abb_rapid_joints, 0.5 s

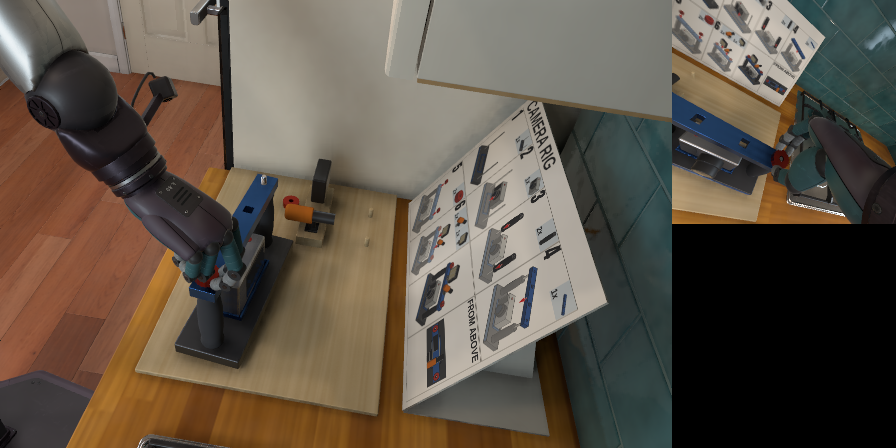R joints -24 30 -13 120 16 -5 -2, 517 97 166, 0 1 -100, 100 2 0, 21, tips 16 29 124, 24 65 125, 6 65 125, -10 42 56, -22 42 51. Torso joints 864. Camera 753 -268 643, -18 72 -68, 94 33 10
MoveAbsJ [-23.6,30.1,-12.7,119.7,15.8,-5.4,-2.3], vmax, fine, tool0;
g_MoveTo 20.8;
Set_thumb [15.6,29.1,123.9];
Set_index [24.1,64.7,125.1];
Set_middle [5.6,65.1,125.4];
Set_ring [-9.8,42.5,56.1];
Set_little [-21.9,41.7,51.1];
Set_torso [864.5];

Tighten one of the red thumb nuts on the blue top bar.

MoveAbsJ [-70.0,53.1,-62.0,113.8,41.3,18.7,26.5], vmax, fine, tool0;
g_MoveTo 5.8;
Set_thumb [16.5,44.0,119.8];
Set_index [22.5,56.7,122.8];
Set_middle [5.5,55.6,122.2];
Set_ring [-10.0,42.0,56.5];
Set_little [-21.5,41.7,51.1];
